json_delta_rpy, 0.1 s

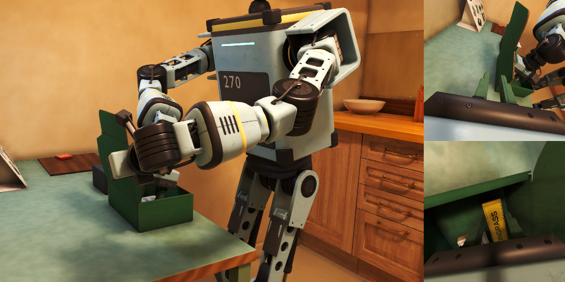R 470 99 828, 34 0 -94, 94 0 34, 46. L 566 231 977, -6 -90 -43, -100 2 10, 22. Base. Camera 849 1014 1205, -53 -83 -19, -84 54 2

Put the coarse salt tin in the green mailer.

{"right": {"position": {"x": -0.3, "y": 0.2, "z": 11.9}}}
